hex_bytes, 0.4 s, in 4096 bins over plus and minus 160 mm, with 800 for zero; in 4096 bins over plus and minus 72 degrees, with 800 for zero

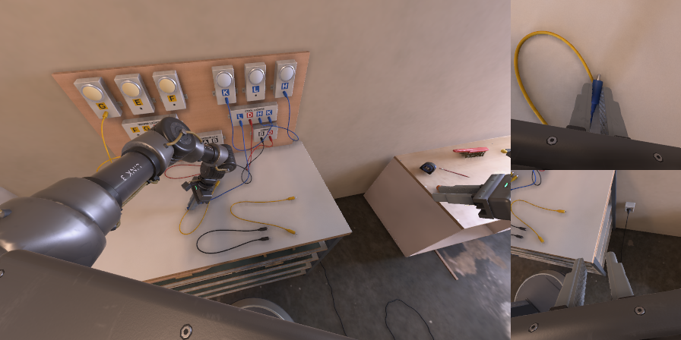R 473 412 266, -38 76 53, 81 -1 58, 25. L -271 724 409, -53 80 -29, -48 0 88, 11. Base. Head 12 50. Camera 744, 0 77 64, 100 0 0

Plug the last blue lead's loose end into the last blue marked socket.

800800800800800800C4D91B80568A800800800FF3800800800800800
